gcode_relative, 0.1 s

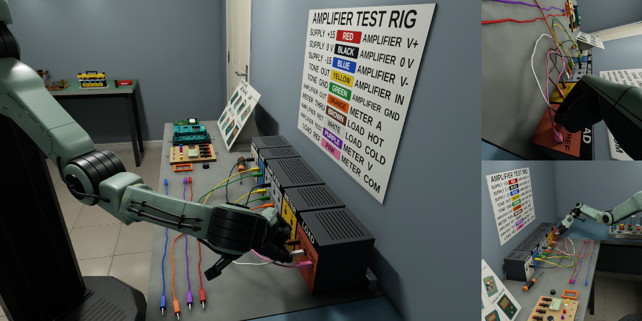R 786 172 83, 53 39 -75, -60 80 0, 0, tips 21 48 148, 23 61 149, 8 53 80, -14 49 72. Base. Camera 945 -333 576, -44 78 -44, 87 49 1

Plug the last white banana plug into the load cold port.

G91 G1 X1.5 Y2.4 Z-0.3
M100 (middle) 0.0 0.0 -1.5
M100 (ring) 0.0 0.4 -0.9
